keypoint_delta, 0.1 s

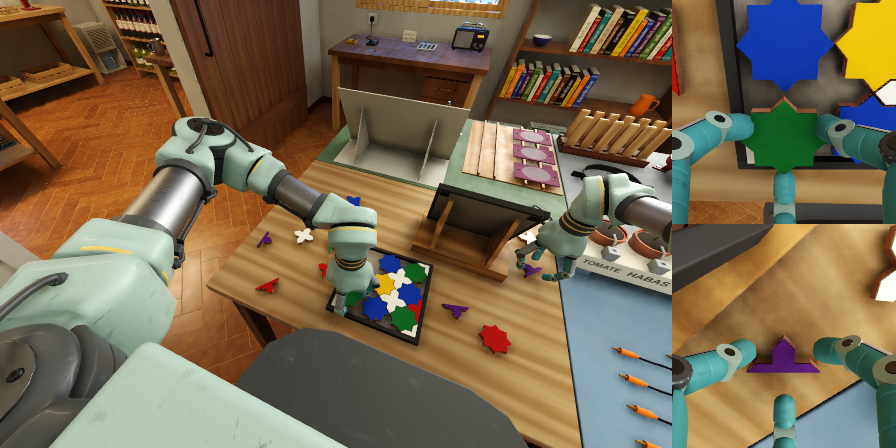R 511 570 378, 0 100 0, 100 0 -9, 50, tips 0 -32 146, 29 16 147, -29 17 146. L 27 563 289, 0 100 0, 99 0 13, 50, tips 0 33 146, 29 -16 146, -29 -16 146. Base. Head 23 47. Camera 600, 0 74 68, 100 0 0

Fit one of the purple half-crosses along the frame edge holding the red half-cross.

R500502500509500499492500501t500505500i496498500m504498500 L500505500487500498516500502t500491498i489506497m510506497 B500500500
